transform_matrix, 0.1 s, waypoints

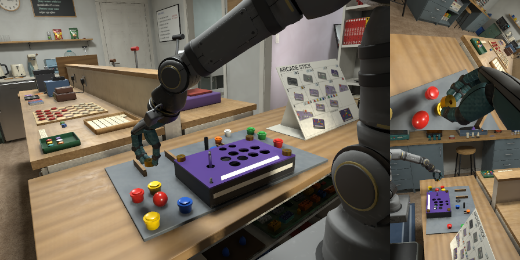R 433 218 127, -1 -2 -100, 92 39 -1, 18, tips 12 22 104, 20 53 105, 5 53 105. Base. Camera -64 377 358, 83 -47 -31, -51 -86 -6
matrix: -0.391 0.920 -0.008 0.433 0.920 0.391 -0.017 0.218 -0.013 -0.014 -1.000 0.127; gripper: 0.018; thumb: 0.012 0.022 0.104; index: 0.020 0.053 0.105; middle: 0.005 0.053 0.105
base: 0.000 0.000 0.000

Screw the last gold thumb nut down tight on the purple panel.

matrix: -0.666 0.746 -0.006 0.424 0.746 0.666 -0.007 0.223 -0.002 -0.009 -1.000 0.120; gripper: 0.003; thumb: 0.013 0.031 0.102; index: 0.019 0.048 0.103; middle: 0.005 0.049 0.104
base: 0.000 0.000 0.001
